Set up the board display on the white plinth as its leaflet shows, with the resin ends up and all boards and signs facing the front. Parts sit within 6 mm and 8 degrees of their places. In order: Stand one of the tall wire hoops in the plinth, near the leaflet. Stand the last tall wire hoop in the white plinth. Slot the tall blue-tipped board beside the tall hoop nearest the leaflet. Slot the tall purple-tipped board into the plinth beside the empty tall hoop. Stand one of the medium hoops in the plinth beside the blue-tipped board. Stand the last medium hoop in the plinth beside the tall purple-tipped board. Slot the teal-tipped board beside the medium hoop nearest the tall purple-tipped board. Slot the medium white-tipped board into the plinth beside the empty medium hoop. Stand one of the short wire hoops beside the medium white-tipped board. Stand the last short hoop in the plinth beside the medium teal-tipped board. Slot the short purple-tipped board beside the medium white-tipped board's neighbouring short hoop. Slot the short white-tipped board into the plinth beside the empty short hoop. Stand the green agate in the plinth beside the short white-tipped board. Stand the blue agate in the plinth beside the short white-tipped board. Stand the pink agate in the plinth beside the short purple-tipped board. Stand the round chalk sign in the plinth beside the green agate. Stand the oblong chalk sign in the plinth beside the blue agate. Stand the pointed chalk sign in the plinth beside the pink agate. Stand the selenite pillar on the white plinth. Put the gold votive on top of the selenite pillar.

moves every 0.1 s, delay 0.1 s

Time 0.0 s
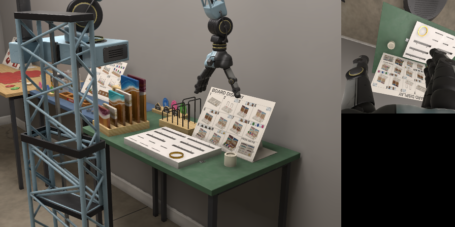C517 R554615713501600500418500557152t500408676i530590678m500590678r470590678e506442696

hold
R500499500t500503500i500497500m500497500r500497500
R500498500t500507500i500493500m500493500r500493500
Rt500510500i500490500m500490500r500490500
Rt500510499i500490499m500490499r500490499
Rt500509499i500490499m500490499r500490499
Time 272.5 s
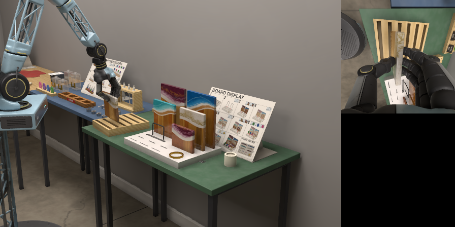C517 R419654838520597517581474552010t500482675i530515678m500515677r470515678e350500775

R530493471500498500500
R535496466500498500500
R538497464500498500500
R539499463500498500500
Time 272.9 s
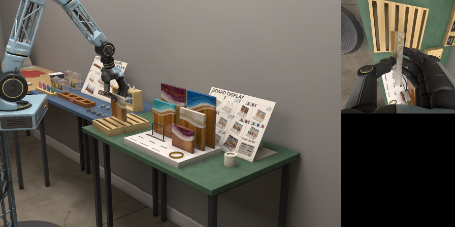C517 R432652826519597518580475554010t500482675i530515678m500515677r470515678e354500769

R539501462500498500500
R540502462500498500500
R540502463500498499500
R539503463500498499500
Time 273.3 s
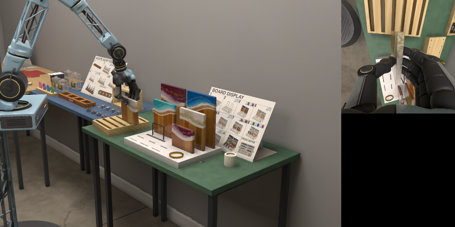C517 R448652810518597518578475557010t500482675i530515678m500515677r470515678e363502762

R539503463499498499500
R539504463499498500500
R539505464500498500500
R537506469
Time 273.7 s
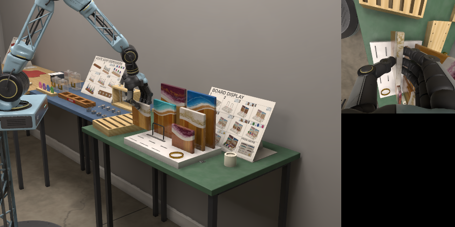C517 R465654794517597518576475560010t500482675i530515678m500515677r470515678e373506755

R533506474500499499500
R526507482
R520508487
R513508493
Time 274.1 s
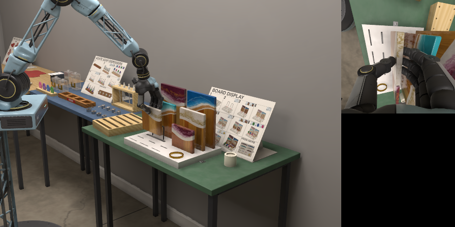C517 R478657784517597519575475561010t500482675i530515678m500515677r470515678e383512749

R507507497
R502505499
R500503499
R499501500
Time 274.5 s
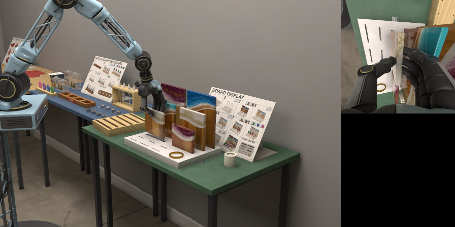C517 R481660783518597518575475561010t500482675i530515678m500515677r470515678e387515748

hold
hold
R500499500500499500500
hold
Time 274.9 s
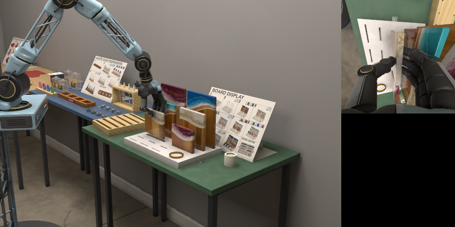C517 R480660783518597518575475561010t500482675i530515678m500515677r470515678e387515748

hold
R500500500
R500501501
R501503502
R501504503500499500500
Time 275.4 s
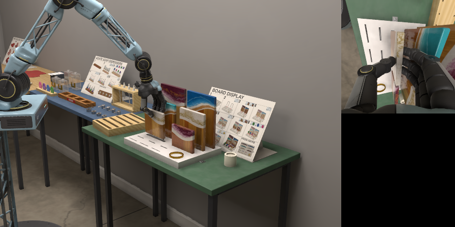C517 R480660783518597519575475561010t500482675i530515678m500515677r470515678e387515748

R501505502
R501505501
R500505500
R500505500
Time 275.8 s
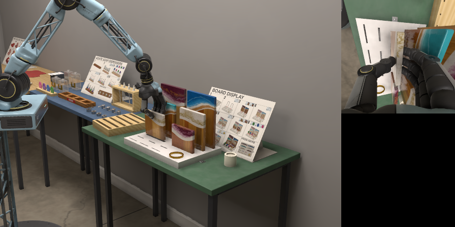C517 R481663784517597519574475562010t500482675i530515678m500515677r470515678e389516748

R500505500
R500505500
R500505500
R500505500499500501500
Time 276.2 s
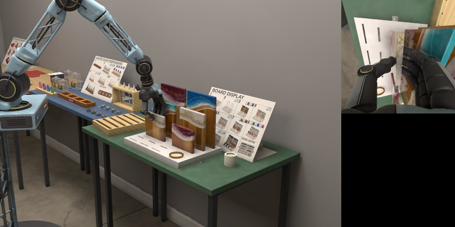C517 R481665784517597519574475562010t500482675i530515678m500515677r470515678e390517748

R500505500
R500505501
R500505500
R500505500
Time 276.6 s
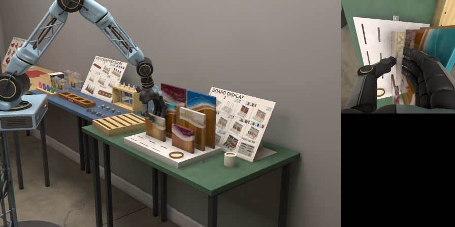C517 R481668784516597518575476562010t500482675i530515678m500515677r470515678e392519749

R500505500
R500505500
R500505500500500501500
R500499500500500500500
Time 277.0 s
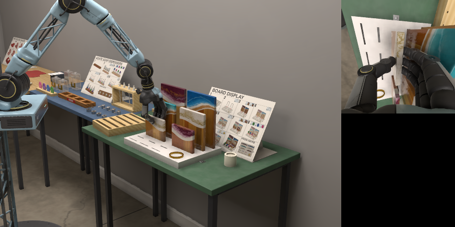C517 R481670784517597518575476562010t500482675i530515678m500515677r470515678e393519749

hold
Ri500489495m500490496
hold
hold
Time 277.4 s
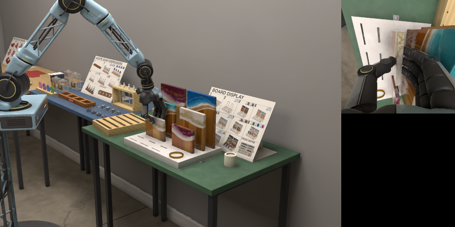C517 R481670784516597518575476562010t500482675i530515678m500515677r470515678e393520749

hold
Rt500513495i500492497m500494498r500493498
Rt500503499i500498500m500498500r500498500
R500498500t500499500i500501500m500501500r500501500
R500499500500500501500
Rt500500499i500501499m500501499r500501499
Rt500500499m500501500
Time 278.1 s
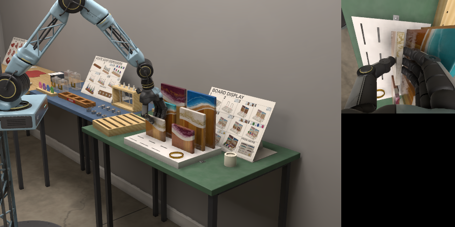C517 R481669784516597518575476562014t500480676i530517678m500517678r470517678e393519749

Rt500497500i500504500m500504500r500504500
Rt500496500i500504500m500504500r500504500
Rm500503500
Ri500502500r500503500
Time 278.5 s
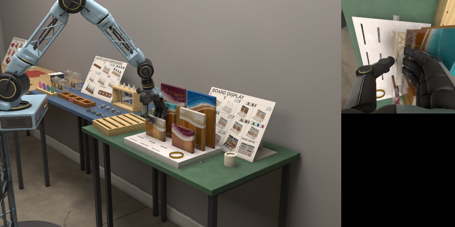C517 R481669784516597518575477562019t500478675i530520678m500520677r470520678e393520749

R499499500t500500501i500500501r500501500
R500492500
R500483500t500501500i500499500m500500501r500499500
R497477501
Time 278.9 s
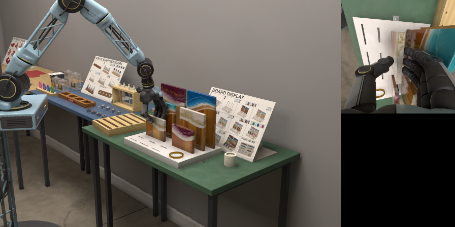C517 R481667784516597518575477562021t500477676i530521679m500521677r470522678e393519749

R494476504
R486477510500500499500
R478479516
R470481525501500499500
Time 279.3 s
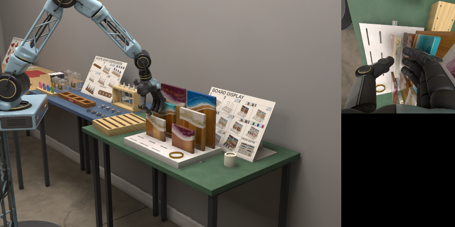C517 R477658787517597518575476562021t500477676i530520678m500521678r470521678e385514750

R466483532501500499500
R469486538501500499500
R475488541501500498500
R485493542501500498500
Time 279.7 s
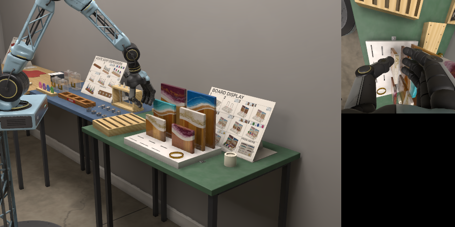C517 R464651801519596519574473561021t500477676i530520678m500521678r470521678e374507755

R494497542502500498500
R505501544
R514504545501500498500
R523508547502500497500
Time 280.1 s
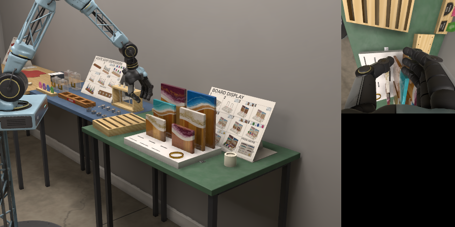C517 R463650819522595521574470561021t500477676i530520678m500521678r470521678e372507763

R528511547502500497500
R531512546502500497500
R532512546502500497500
R532512546502500497500
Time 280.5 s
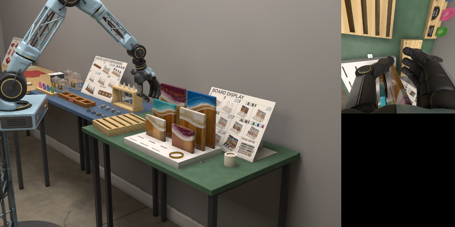C517 R475654839525594523573467560021t500477676i530520678m500521678r470521678e382514774

R533512545502500497500
R533512545502500497500
R532512545502500496500
R532513545
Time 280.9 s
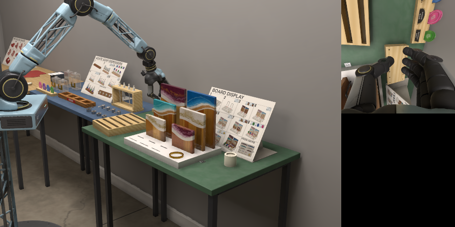C517 R489659858527593525572463559021t500477676i530520678m500521678r470521678e393526786

R533513545502500496500
R534513545
R533513545502500497500
R533513544502500497500
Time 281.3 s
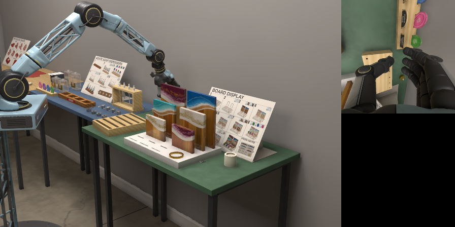C517 R503664877530592526570460559021t500477676i530520678m500521678r470521678e401540799

R532513543
R529512538501500497500
R525512533
R519511525
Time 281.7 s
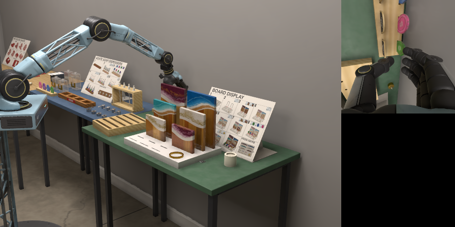C517 R515670895532591527569458559021t500477676i530520678m500521678r470521678e408559810

R514510517
R509508509
R504506504
R502503501
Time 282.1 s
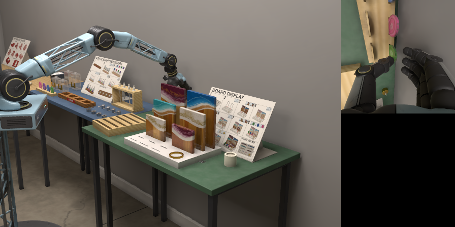C517 R520674902533591527569458559021t500477676i530520678m500521678r470521678e412571816

hold
hold
hold
R500508498501502500500
R501516498501503500500
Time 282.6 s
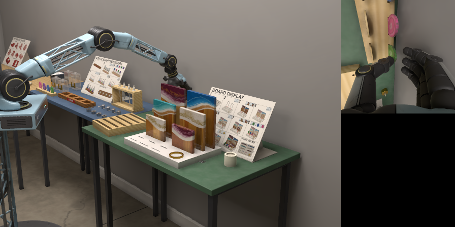C517 R520674902533590528569457558021t500477676i530520678m500521678r470521678e412572816

R501520498
R501516499500501500500
R500511499
R500507500
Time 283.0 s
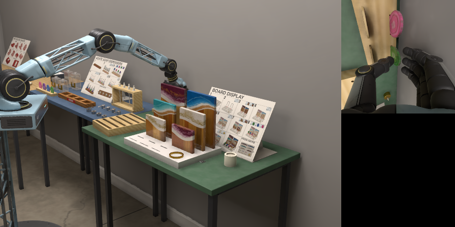C517 R521682901534590527571457556021t500477676i530520678m500521678r470521678e413575817

hold
hold
hold
hold
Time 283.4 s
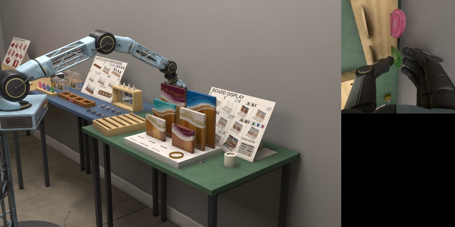C517 R521683901534590527571457556021t500477676i530520678m500521678r470521678e413576817

Rt500512499m500494501
R500500500m500490497
Rt500512498m500489496
Rm500488496
Rt500509498m500489496
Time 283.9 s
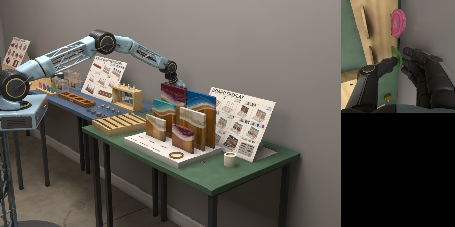C517 R521684901534590527571457556004t500487675i530520678m500514677r470521678e413577817

Rt500513496m500489495
Rt500515495m500489495
Rt500516494
Rt500516493
